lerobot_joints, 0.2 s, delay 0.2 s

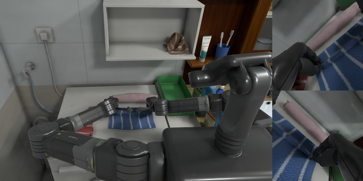R joints 82 3 -102 82 25 -70 89, 563 100 29, 30 0 -96, 95 15 29, 0, tips 15 37 125, 20 51 126, 4 50 126, -12 47 122, -28 48 110. L joints 66 62 -81 104 27 -42 60, 563 293 28, 29 0 -96, -95 12 -29, 0, tips 12 -38 125, 22 -50 126, 3 -52 127, -13 -47 122, -28 -49 109. Torso joints 293. Base. Camera -301 249 786, 81 -7 -58, -6 -100 3
{"right_j1.pos": 81.8, "right_j2.pos": 2.7, "right_j3.pos": -101.5, "right_j4.pos": 81.8, "right_j5.pos": 24.8, "right_j6.pos": -70.2, "right_j7.pos": 89.2, "right_grip.pos": 0, "right_thumb_x.pos": 14.9, "right_thumb_y.pos": 37.4, "right_thumb_z.pos": 125.3, "right_index_x.pos": 20.2, "right_index_y.pos": 50.6, "right_index_z.pos": 125.6, "right_middle_x.pos": 4.4, "right_middle_y.pos": 50.2, "right_middle_z.pos": 125.9, "right_ring_x.pos": -12.2, "right_ring_y.pos": 46.6, "right_ring_z.pos": 121.9, "right_little_x.pos": -28.0, "right_little_y.pos": 48.5, "right_little_z.pos": 109.5, "left_j1.pos": 66.1, "left_j2.pos": 62.3, "left_j3.pos": -81.3, "left_j4.pos": 104.0, "left_j5.pos": 27.4, "left_j6.pos": -41.7, "left_j7.pos": 60.2, "left_grip.pos": 0, "left_thumb_x.pos": 12.2, "left_thumb_y.pos": -38.5, "left_thumb_z.pos": 124.9, "left_index_x.pos": 21.6, "left_index_y.pos": -50.4, "left_index_z.pos": 125.7, "left_middle_x.pos": 2.7, "left_middle_y.pos": -51.5, "left_middle_z.pos": 126.6, "left_ring_x.pos": -12.7, "left_ring_y.pos": -47.0, "left_ring_z.pos": 122.0, "left_little_x.pos": -27.8, "left_little_y.pos": -49.5, "left_little_z.pos": 109.5, "t1.pos": 293.5, "forward.pos": 0.0, "left.pos": 0.0, "turn_left.pos": 0.0}

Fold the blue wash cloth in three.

{"right_j1.pos": 82.2, "right_j2.pos": 2.9, "right_j3.pos": -99.8, "right_j4.pos": 80.8, "right_j5.pos": 29.9, "right_j6.pos": -69.5, "right_j7.pos": 86.0, "right_grip.pos": 23, "right_thumb_x.pos": 15.0, "right_thumb_y.pos": 25.0, "right_thumb_z.pos": 124.2, "right_index_x.pos": 21.1, "right_index_y.pos": 67.7, "right_index_z.pos": 126.0, "right_middle_x.pos": 4.3, "right_middle_y.pos": 67.1, "right_middle_z.pos": 125.6, "right_ring_x.pos": -12.4, "right_ring_y.pos": 65.9, "right_ring_z.pos": 121.8, "right_little_x.pos": -28.1, "right_little_y.pos": 70.1, "right_little_z.pos": 110.1, "left_j1.pos": 69.2, "left_j2.pos": 61.7, "left_j3.pos": -82.6, "left_j4.pos": 102.7, "left_j5.pos": 35.9, "left_j6.pos": -43.3, "left_j7.pos": 54.7, "left_grip.pos": 24, "left_thumb_x.pos": 15.4, "left_thumb_y.pos": -24.9, "left_thumb_z.pos": 124.6, "left_index_x.pos": 21.0, "left_index_y.pos": -68.1, "left_index_z.pos": 126.4, "left_middle_x.pos": 3.9, "left_middle_y.pos": -67.5, "left_middle_z.pos": 126.2, "left_ring_x.pos": -13.2, "left_ring_y.pos": -70.0, "left_ring_z.pos": 123.4, "left_little_x.pos": -28.0, "left_little_y.pos": -71.2, "left_little_z.pos": 109.6, "t1.pos": 293.4, "forward.pos": 0.1, "left.pos": 0.0, "turn_left.pos": 0.0}
